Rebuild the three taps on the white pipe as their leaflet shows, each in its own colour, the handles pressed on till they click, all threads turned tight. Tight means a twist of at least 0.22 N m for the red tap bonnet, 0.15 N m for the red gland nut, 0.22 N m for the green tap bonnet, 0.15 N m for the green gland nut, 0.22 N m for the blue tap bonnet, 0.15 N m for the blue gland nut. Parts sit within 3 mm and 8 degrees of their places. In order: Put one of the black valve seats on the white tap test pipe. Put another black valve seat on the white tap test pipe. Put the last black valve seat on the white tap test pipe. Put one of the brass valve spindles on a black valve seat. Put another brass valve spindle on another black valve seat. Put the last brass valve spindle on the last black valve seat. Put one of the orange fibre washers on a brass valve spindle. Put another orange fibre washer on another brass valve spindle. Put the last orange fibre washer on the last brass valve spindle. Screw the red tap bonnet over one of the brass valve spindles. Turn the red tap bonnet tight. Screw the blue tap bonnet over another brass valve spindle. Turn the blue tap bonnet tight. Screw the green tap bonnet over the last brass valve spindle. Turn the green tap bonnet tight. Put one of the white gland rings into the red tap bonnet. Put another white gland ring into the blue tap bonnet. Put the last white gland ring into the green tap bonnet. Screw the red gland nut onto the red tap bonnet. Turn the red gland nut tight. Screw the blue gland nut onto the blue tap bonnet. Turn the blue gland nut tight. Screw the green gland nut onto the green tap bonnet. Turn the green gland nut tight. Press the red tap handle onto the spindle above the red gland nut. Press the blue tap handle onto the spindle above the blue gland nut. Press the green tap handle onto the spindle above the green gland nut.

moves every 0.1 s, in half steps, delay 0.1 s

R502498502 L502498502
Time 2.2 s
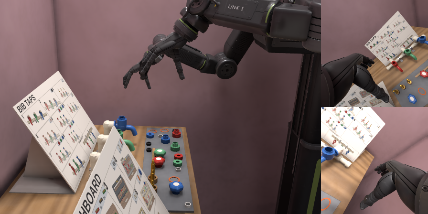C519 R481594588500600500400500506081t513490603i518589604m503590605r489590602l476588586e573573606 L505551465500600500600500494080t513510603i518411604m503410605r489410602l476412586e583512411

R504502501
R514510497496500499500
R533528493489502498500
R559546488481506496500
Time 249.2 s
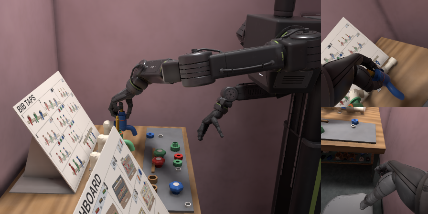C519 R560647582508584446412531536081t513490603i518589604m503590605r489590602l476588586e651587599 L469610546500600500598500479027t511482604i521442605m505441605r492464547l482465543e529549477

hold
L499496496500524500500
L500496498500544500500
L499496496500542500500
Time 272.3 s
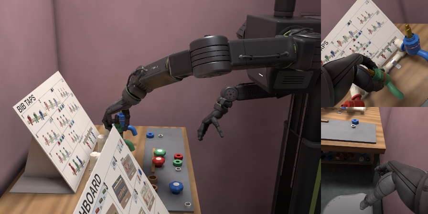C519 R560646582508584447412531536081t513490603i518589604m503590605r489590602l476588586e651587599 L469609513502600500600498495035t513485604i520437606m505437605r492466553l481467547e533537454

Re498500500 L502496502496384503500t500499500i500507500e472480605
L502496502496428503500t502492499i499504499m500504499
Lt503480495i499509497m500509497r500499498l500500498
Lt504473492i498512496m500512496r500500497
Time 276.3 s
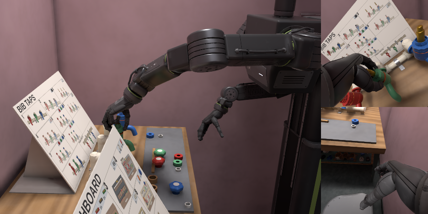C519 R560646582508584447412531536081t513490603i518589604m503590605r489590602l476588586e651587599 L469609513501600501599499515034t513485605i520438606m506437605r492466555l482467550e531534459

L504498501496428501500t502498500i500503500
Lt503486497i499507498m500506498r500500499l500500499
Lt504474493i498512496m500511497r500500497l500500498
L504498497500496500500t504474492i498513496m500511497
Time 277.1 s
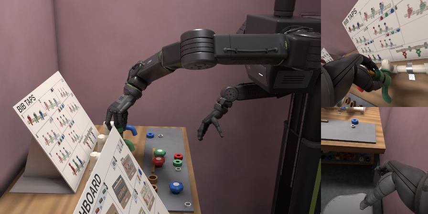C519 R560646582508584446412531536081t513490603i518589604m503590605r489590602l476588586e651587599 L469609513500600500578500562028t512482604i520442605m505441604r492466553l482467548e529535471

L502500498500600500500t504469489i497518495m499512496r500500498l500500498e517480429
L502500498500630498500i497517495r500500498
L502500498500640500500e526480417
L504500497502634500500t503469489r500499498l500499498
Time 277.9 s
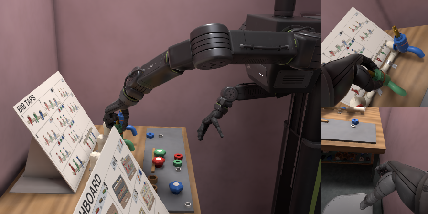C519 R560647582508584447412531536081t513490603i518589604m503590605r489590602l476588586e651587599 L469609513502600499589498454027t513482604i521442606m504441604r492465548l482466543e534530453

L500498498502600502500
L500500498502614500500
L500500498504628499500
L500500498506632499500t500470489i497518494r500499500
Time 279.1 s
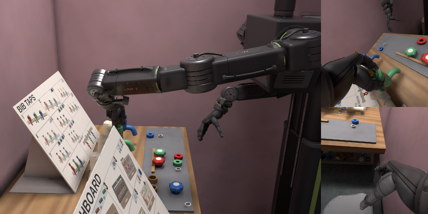C519 R560647582508584447412531536081t513490603i518589604m503590605r489590602l476588586e651587599 L469609513500600500477500403031t515484605i521440606m505440605r491464547l482465542e530551472

L504498497500374502500t500503500i500497500m500496500e533454377
L506496501505370503500t500503499i500497499m500498500e523424412
L507496503507382503500m500501500
L507496505507396503500t500501500i499498500r500501501l500500501
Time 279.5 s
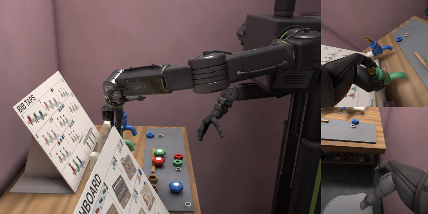C519 R560646582508584447412531536081t513490603i518589604m503590605r489590602l476588586e651587599 L468609513500600496539496408037t514486605i522436606m505437605r491464547l482465542e534544453

L507498503504406501500t499499500i499500500m500501500r500501503l500501503e494408520
L506498501504404499500i499501500m500499501r500502505l501502505e495454515
L504498501504398499500r500501503l500501503
L500496500502386502500t499498501
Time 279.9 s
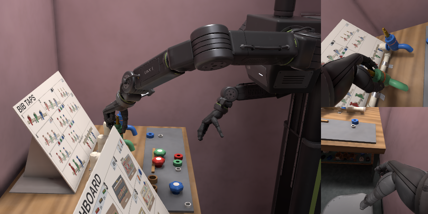C519 R560646582508584447412531536081t513490603i518589604m503590605r489590602l476588586e651587599 L469610513501600499582498443037t514486604i521435606m505438605r491465550l482466545e534530453

L496494499501372504500m501500500r500500502l500500501
L498496498499360504500t499496500i500505500r500501504l501501504
L498496500499354504500t500494500e471526591
L502498502496368503500t500499500i500506500e476514596
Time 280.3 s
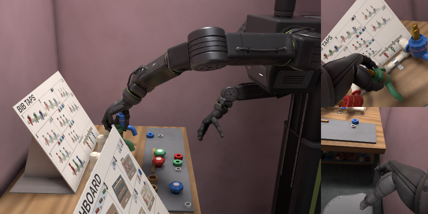C519 R560646582508584447412531536081t513490603i518589604m503590605r489590602l476588586e651587599 L469609513502600501600498507035t512485605i520437605m505437605r491466553l482467548e532533458

L502496502496410503500i500506500
L504498501i499506500
L504498499498482500500t503488498i499504499m499504499l500500499
Lt503478494i498508497m499509497r500500498l500500498
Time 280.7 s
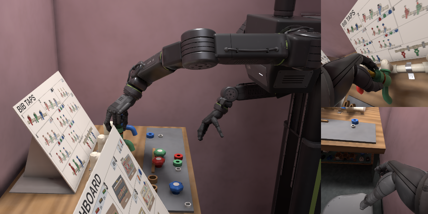C519 R560647582508584447412531536081t513490603i518589604m503590605r489590602l476588586e651587599 L469609513500600500580500560033t511485605i521442606m506437605r491467555l482467550e529535470

Lt502482496i499507498m500507498l501500498
L502498498500502500500i499508498r500500497l501500498
L502498498500536498500t501481495i498511497m500507498l501500498
L502498498500582498500t501477493i498513496m500508497r500500498e514484438
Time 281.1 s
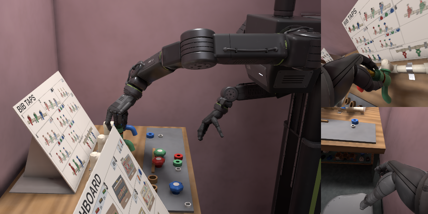C519 R560647582508584446412531536081t513490603i518589604m503590605r489590602l476588586e651587599 L469609513500600500579500562029t512482604i521442606m505440604r492467553l483467548e528535471

L502498498500622500500t501475492i498514496m500510497r500500498l500500498e522480414
L504498497502640500500t502472490i498515495r500500498l500500498
L504498497502638500500t502470489m499511496r500500498e528478423
L504500497502628500500r500500498l500499498
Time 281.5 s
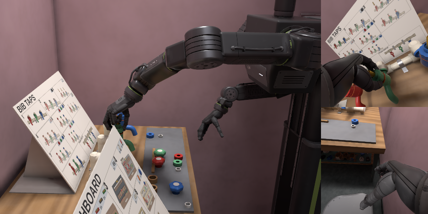C519 R560646582508584446412531536081t513490603i518589604m503590605r489590602l476588586e651587599 L469609513501600499599499513027t512482604i521442605m506441604r492467551l482467546e531532460

L504500497502618502500t502472490r500499498
L502498498502608502500
L500498498503600504500
L500498498503596504500
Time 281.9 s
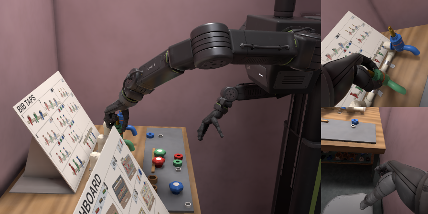C519 R560647582508584447412531536081t513490603i518589604m503590605r489590602l476588586e651587599 L469609513502600499584498446027t512480604i520441605m504440604r492466549l482466544e534530453

L499498496502608502500t501473490i498516495r500499499l500499499
L499498496504622499500
L500498498504632499500
L500500498506636499500
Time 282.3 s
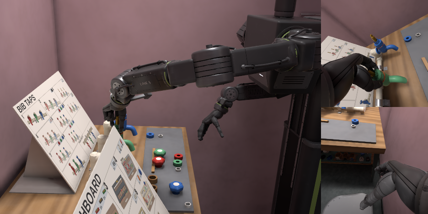C519 R560646582508584447412531536081t513490603i518589604m503590605r489590602l476588586e651587599 L469609513500600497541497409027t513481604i521441605m505440604r492465548l482465543e535544452

L502498500506612499500
L504498499506572499500t498473491i497517495r500499499
Lt498486497i498509498m500506499r500499500
Lt501500500i500499500m501500500r500501500
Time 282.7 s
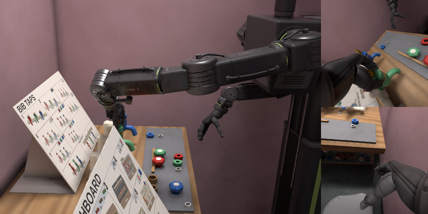C519 R560646582508584447412531536081t513490603i518589604m503590605r489590602l476588586e651587599 L469609513500600499479500402027t513480604i521441605m505440604r492465547l482465543e530551470

L500500500498482500500t502501500m500499500r500501500e505492475
L500500500498440500500t501501500i500498500m500498500
L502500500498402500500t501501500i500498500m499498500
L504500499500376502500t500502500i500498500m500498500e536458373
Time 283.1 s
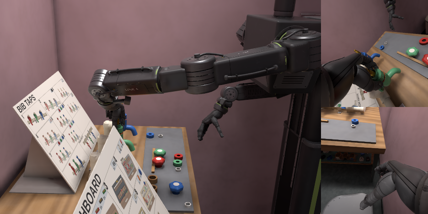C519 R560646582508584446412531536081t513490603i518589604m503590605r489590602l476588586e651587599 L469609513500600499484499401032t513483604i521439606m505438604r492466547l482465543e530550468

L504496501504368501500i500498500e528428405
L505496503507380503500m500500499e511402451
L505496505507394503500m500502500
L507498503504406501500t500502500r500500502l500500501e494400520
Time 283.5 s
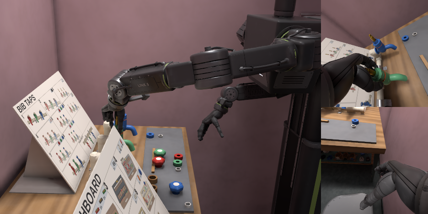C519 R560646582508584447412531536081t513490603i518589604m503590605r489590602l476588586e651587599 L469610513500600497551497414035t513484604i522436606m505436604r492466547l482465543e535541452

L506498501504408499500t500501500i499501500r500500503l500500502e495444517
L504498501502402500500e498492509
L500496500502392502500r500500503
L496494499501376504500m500501500l500500501
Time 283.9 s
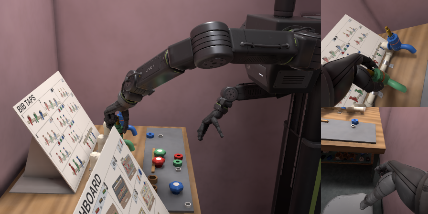C519 R560647582508584447412531536081t513490603i518589604m503590605r489590602l476588586e651587599 L470610513502600499587498452036t513486604i521436606m505437605r492466550l482465545e534530454

L496494499501364506500t500497500i499504500m501499501r500501505l501502505e477522560
L498496500499354504500t500495500i499506500
L500496502498358502500i500506500e473518601
L502498502498396502500t501500500i500506500
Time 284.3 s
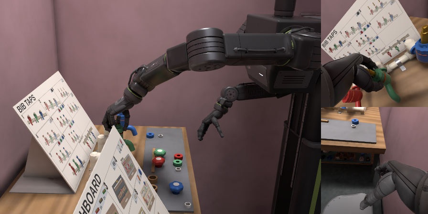C519 R560646582508584447412531536081t513490603i518589604m503590605r489590602l476588586e651587599 L469609513501600501598499521034t512485605i520440606m505436605r492467554l482467549e531533461

L504498501496440501500t502492499i499503499m499504499
Lt503481495i498508497m499509497r500500498l500500498
Lt505470490i498513495m499514495
Lt505470490i498515495m500512496r500500497
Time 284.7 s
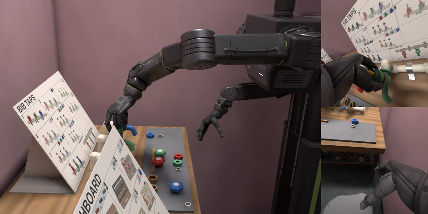C519 R560647582508584447412531536081t513490603i518589604m503590605r489590602l476588586e651587599 L469609513500600500579500562031t511484604i520441606m505439605r492467555l482467550e529535471

L502498498500500500500t504479494i499512497m500507498l501500498
L500498498500526500500t504476493i498514496m500508498r500500498e504488481
L500498500502570500500t503480495i498512497m500506498r500500498l501500498
L500498500500612500500t503477494i498513497m500507498r500500498l500500498e519474423
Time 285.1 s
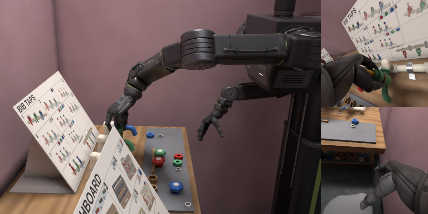C519 R560646582508584447412531536081t513490603i518589604m503590605r489590602l476588586e651586599 L469609513500600500580500560028t512482604i520442605m505441604r492467552l483467547e529535471

L502498500502636500500t503474492i498514496m500509497r500500498l500500498
L504498499500640500500t504471490i498515495m500510497r500500498l500500498e527482419
L504498501502632500500r499499498
L506500501502622500500l500499499
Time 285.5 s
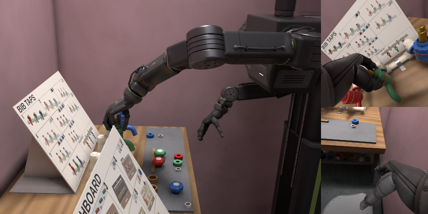C519 R560646582508584447412531536081t513490603i518589604m503590605r489590602l476588586e651587599 L469609513501600500600499509028t512482604i520442605m504441604r492467550l483467545e532531458

L504498501502610502500i498516495
L502498500503600504500
L500498502503596504500t502474491i498518495m501511496r500499499l500499499
L502498500502604502500
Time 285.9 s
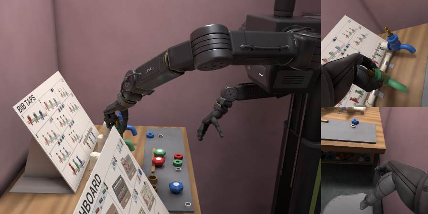C519 R560646582508584447412531536081t513490603i518589604m503590605r489590602l476588586e651587599 L469610513502600499583498444028t512481604i520440605m504440605r492466549l482466544e534531452

L502498500502620500500
L502498500504630499500
L504498499504634499500
L506498499506622499500
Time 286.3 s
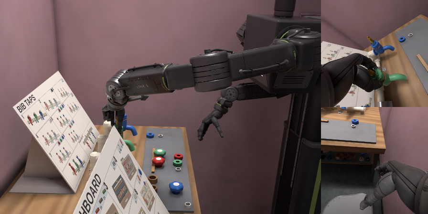C519 R560646582508584447412531536081t513490603i518589604m503590605r489590602l476588586e651587599 L469609513500600497528497404028t513481604i520441606m505441604r492465548l482465543e534546454

L506498501504584499500
Lt500482495i498512497m500507498r500499500
L506498501500516500500t500496499i500503499m500502499r500499500
L504500499498494500500t501500500i500499500m500499500r500501500
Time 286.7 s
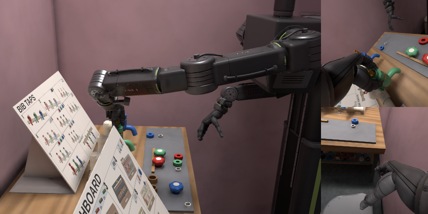C519 R560647582508584447412531536081t513490603i518589604m503590605r489590602l476588586e651587599 L469609513500600501476501403028t512481604i520441606m505441604r492465548l482465543e530551471

L502500498498454500500t501501500i500498500m500498500r500501500e513488430
L502500498498412500500t501501500i500497500m500498500
L504498497498380500500t501501500i500497500m500497500
L506498499502366500500t501502500i500497500m500498500e528440395
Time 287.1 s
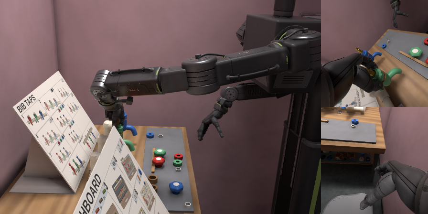C519 R560647582508584446412531536081t513490603i518589604m503590605r489590602l476588586e651587599 L469610513500600499486499401032t512484604i521439606m505439604r492466548l482465543e531550464

L505496503504374501500e515406440
L505496505507390503500t500501500m500501500
L507496503505404503500i500501500r500500502l500501502e495388515
L506498501502408502500r500501505l500501504e494426522
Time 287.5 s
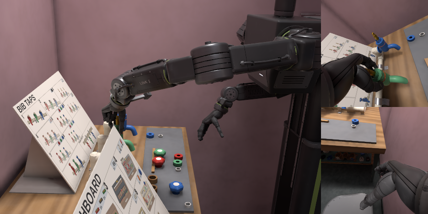C519 R560646582508584447412531536081t513490603i518589604m503590605r489590602l476588586e651587599 L469610513501600498560498420037t513486604i521435606m505437604r492466548l482465543e534537452

L506498501502404500500m501500501e496476513
L502496500502396502500t500499500i499501500
L498496498503382504500r500500502l500500501
L496494499501368504500i499502500m500501500r500500503l501501503
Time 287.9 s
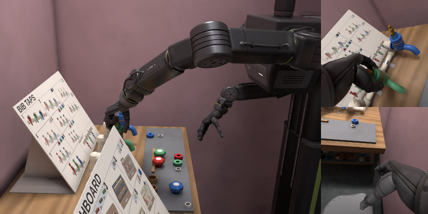C519 R560647582508584447412531536081t513490603i518589604m503590605r489590602l476588586e651587599 L470610513502600499592498461037t513486604i520436606m505436605r492467552l482466547e534530454

L496496501499356504500t500495500i500506500e473522581
L498496500498352502500m500499500
L502496502498382502500t500500501i500506500l500500501
L504498501498428500500t501497499i500502499m500502499
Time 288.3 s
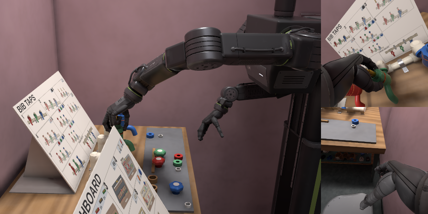C519 R560646582508584447412531536081t513490603i518589604m503590605r489590602l476588586e651587599 L469610513501600501594499535033t512485604i520440606m506437605r492467555l483467549e530533464

L504498499498468500500t503484497i499507498m499508498r500499499l500500499
Lt504473492i498512496m499513496r500500497l500500498
L504498497t505470490i498515496m499513496
Li498515495m500510496l501500498
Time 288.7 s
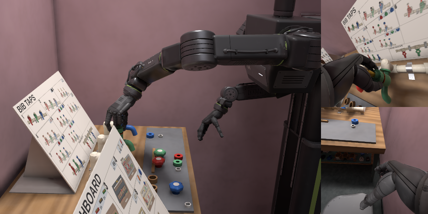C519 R560647582508584447412531536081t513490603i518589604m503590605r489590602l476588586e651587599 L469610513500600501578500562029t512483604i520441605m505441604r492466554l482467549e529536470

L502498500500514500500t504470490i498517495m500511496r500500498l501499498
L500500500500556500500t504471490r500500498e508488460
L502500500500600500500t504476493i498514496m500509498r500500498l500500498
L502500500500630500500t503478494i498512497m500507498r500500498l500500498e527476409
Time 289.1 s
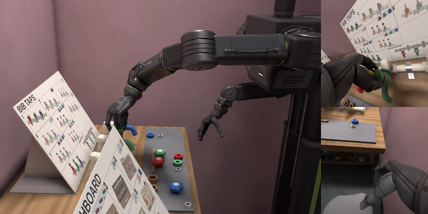C519 R560647582508584446412531536081t513490603i518589604m503590605r489590602l476588586e651587599 L469609513500600500583500555028t512482604i520442605m505442604r492466551l483467546e529535469

L504500499500640500500t503475492i498513496m500508497r500500498
L504500499500634500500t502472491i498515496m500510497r500500498l500499498e524478436
L504500499502624500500t502470490i498517495r500499498
L504500499502614502500
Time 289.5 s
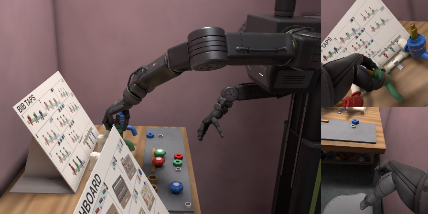C519 R560646582508584447412531536081t513490603i518589604m503590605r489590602l476588586e651587599 L469610513501600499599499486028t514482604i521442605m504442604r492467549l482466544e533532456

L502498500502604502500t502472490m501512496l500499499
L500498500503596504500i496518494r499499499
L500498500502600502500
L502500500502614500500
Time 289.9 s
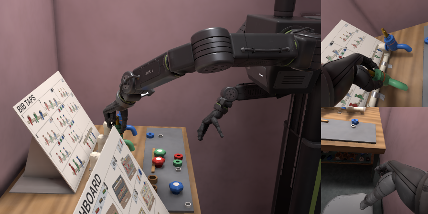C519 R560646582508584447412531536081t513490603i518589604m503590605r489590602l476588586e651587599 L469610513501600498573498432027t513481604i521441606m505441605r492466548l482465543e534534452

L502500498504628499500
L504500499506632499500
L504500499506628499500
L506500499506596499500t498472490r500499500
